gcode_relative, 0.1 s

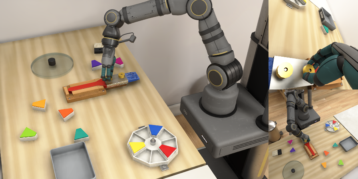R 451 -175 50, 0 -1 -100, 61 79 -1, 17, tips 13 24 104, 18 54 105, 3 55 105. Base. Camera 733 853 843, -27 -73 -63, -94 35 0

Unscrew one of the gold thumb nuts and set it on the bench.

G91 G1 X-0.3 Y-0.1 Z0.3 A0.0 B0.3 C7.8 S2.3
